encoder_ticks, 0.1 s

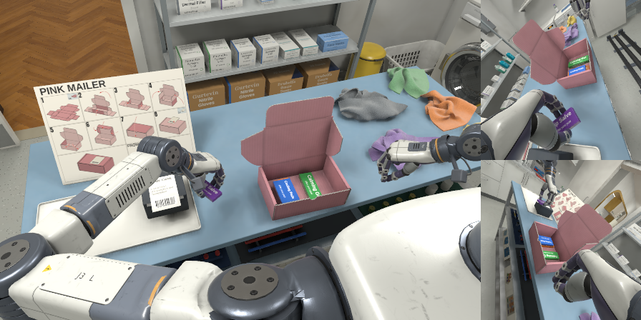R joints 23 75 -44 120 85 -35 -22, 447 -246 141, 10 14 -99, 60 78 17, 0, tips 15 41 124, 24 50 125, 6 50 125, -10 41 60, -22 40 55. L joints 57 62 -72 104 87 -48 -24, 515 225 128, -1 0 -100, -52 85 0, 30, tips 17 -25 124, 24 -71 125, 6 -70 125, -10 -43 56, -22 -42 51. Torso joints 822. Base. Camera -34 267 833, 66 -15 -74, -21 -98 1
2314,2906,1550,3409,3010,1648,1798,0,15,41,124,24,50,125,6,50,125,-10,41,60,-22,40,55,2695,2748,1230,3230,3032,1501,1780,30,17,-25,124,24,-71,125,6,-70,125,-10,-43,56,-22,-42,51,822,0,0,2048

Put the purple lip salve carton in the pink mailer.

2313,2906,1550,3409,3013,1650,1795,0,16,44,123,23,48,125,6,49,124,-10,41,59,-21,41,54,2729,2627,1214,3180,3082,1429,1648,15,18,-40,121,23,-64,124,6,-62,123,-10,-43,56,-22,-42,51,822,0,0,2048
